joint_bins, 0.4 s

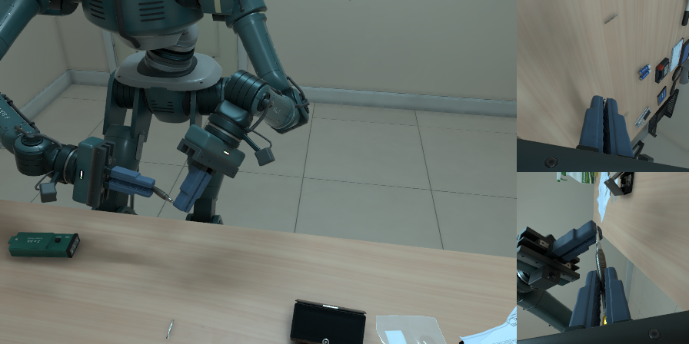R joints 66 10 -86 65 -25 31 -19, 524 171 127, 5 98 -19, 28 -19 -94, 7. L joints 27 29 -4 103 51 -84 73, 561 250 131, 57 -41 -71, 59 -39 70, 3. Torso joints 324. Camera 1139 472 631, -80 -14 -58, -17 99 0

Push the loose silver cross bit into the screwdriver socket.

128 128 128 128 128 128 128 1 126 127 127 133 126 127 132 0 128
